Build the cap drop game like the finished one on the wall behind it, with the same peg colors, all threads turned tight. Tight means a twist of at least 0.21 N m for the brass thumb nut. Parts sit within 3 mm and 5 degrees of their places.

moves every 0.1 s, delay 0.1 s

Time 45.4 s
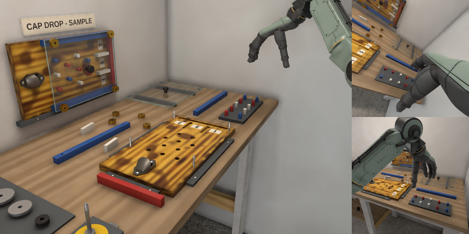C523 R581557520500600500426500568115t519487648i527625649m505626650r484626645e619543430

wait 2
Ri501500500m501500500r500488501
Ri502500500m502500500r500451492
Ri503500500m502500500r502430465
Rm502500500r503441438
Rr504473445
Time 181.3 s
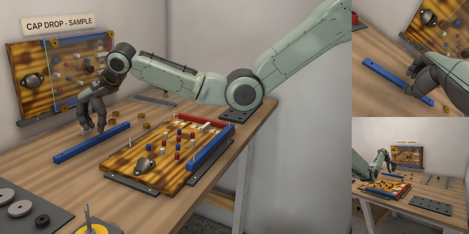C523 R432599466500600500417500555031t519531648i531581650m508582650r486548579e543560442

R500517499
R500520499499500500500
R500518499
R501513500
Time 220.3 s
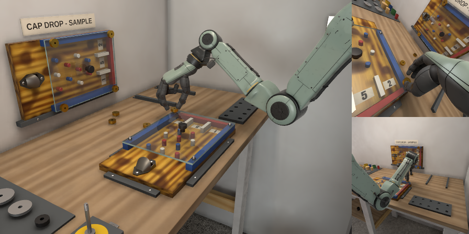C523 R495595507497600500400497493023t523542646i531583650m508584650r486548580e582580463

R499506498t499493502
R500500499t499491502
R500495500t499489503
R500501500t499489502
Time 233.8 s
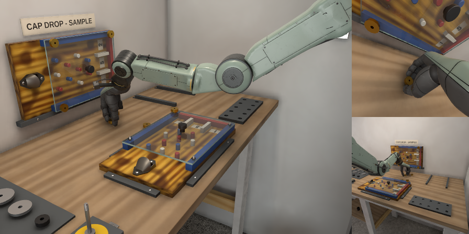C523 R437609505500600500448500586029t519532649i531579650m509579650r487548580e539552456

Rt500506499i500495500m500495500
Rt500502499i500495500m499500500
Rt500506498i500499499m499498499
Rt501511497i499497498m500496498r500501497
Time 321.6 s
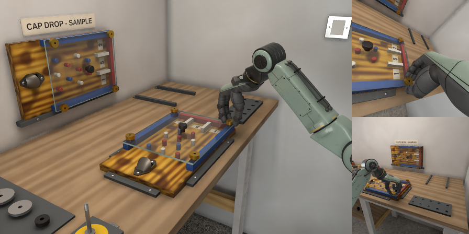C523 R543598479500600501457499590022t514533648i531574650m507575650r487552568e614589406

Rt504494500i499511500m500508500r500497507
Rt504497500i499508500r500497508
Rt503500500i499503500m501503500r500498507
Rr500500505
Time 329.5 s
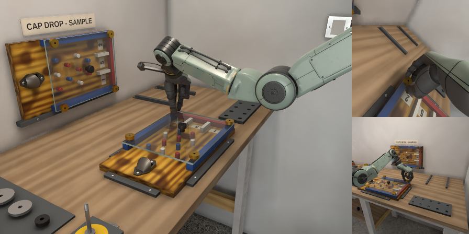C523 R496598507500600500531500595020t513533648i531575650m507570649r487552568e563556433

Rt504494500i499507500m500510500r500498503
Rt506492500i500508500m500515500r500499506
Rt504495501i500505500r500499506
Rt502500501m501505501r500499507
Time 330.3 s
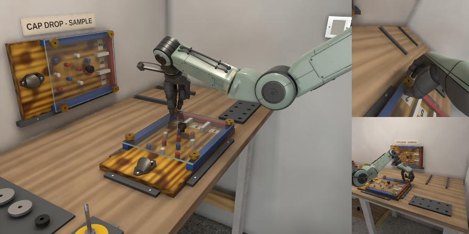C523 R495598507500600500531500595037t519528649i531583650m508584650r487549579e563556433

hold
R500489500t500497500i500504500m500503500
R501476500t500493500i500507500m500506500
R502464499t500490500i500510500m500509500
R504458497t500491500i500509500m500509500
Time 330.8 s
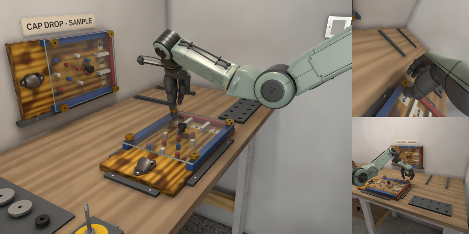C523 R496591507500600500531500595046t519524649i531589650m508588650r487548580e562555433

R510458491500496500500
R517463485500492499500i500502500
R524473479500491499500
R529484475499491499500
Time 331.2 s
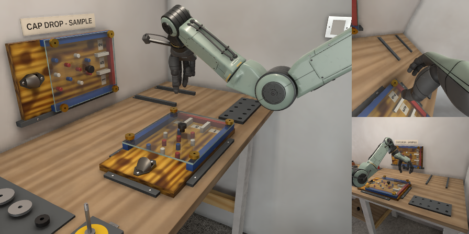C523 R501573502499600501523499597060t519517649i531596650m508596650r487548580e563556432

R532493473499490499500
R534497472499489499500
R533500472500490499500
R528501476500492500500
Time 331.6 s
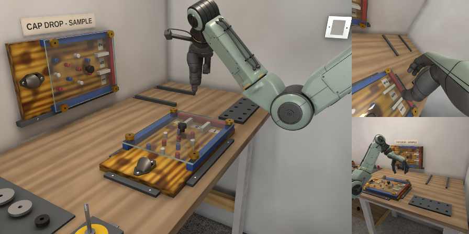C523 R515570491499600501508499600060t519517649i531596650m508596650r487548580e572567427

R520502482500494500500
R511502491500496499500
R503501498500499499500
hold
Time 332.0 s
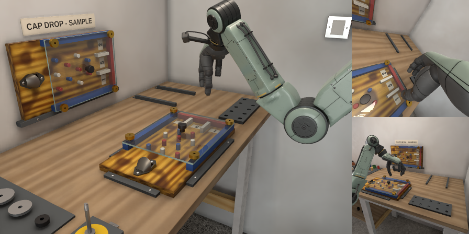C523 R522570484499600502500498600060t519517649i531596650m508596650r487548580e580574422

hold
hold
hold
hold
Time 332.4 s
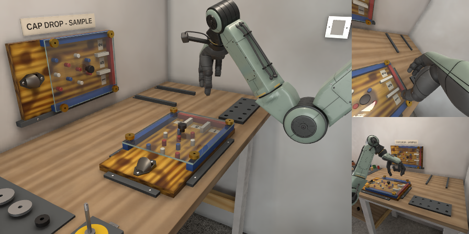C523 R522570484499600502501498600060t519517649i531596650m508596650r487548580e580573422

hold
hold
hold
hold
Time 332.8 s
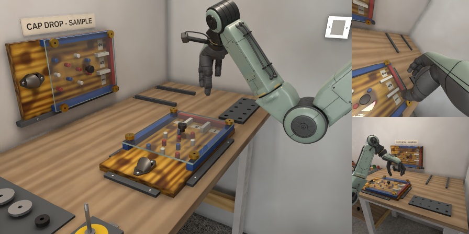C523 R522570484499600502501498600060t519517649i531596650m508596650r487548580e580573422

hold
hold
hold
hold
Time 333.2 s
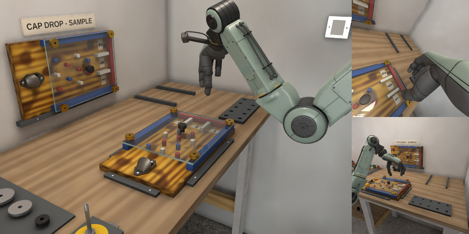C523 R522570484499600502501498600060t519517649i531596650m508596650r487548580e580573422

done
